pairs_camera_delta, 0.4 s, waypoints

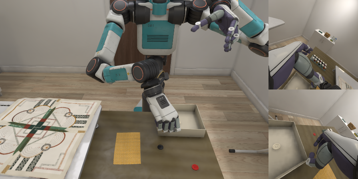R 112 141 664, 1 84 54, 56 44 -70, 11, tips 18 27 104, 17 68 106, 6 37 87, -8 31 78, -18 32 70. L 231 -164 566, -73 65 -22, -63 -52 58, 93, tips 15 10 122, 21 -103 119, 4 -105 123, -13 -106 119, -28 -101 98. Camera 1273, -1 -84 -54

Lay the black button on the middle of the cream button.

R: position x=-23 y=+44 z=-9 rotation rx=-0.1 ry=+4.0 rz=+2.4 grip=-1 thumb thumb_x=+0 thumb_y=+0 thumb_z=+0 index index_x=+0 index_y=+0 index_z=+0 middle middle_x=+0 middle_y=-1 middle_z=-1 ring ring_x=+0 ring_y=+0 ring_z=-1 little little_x=+0 little_y=+0 little_z=+0 | L: position x=+0 y=+0 z=+0
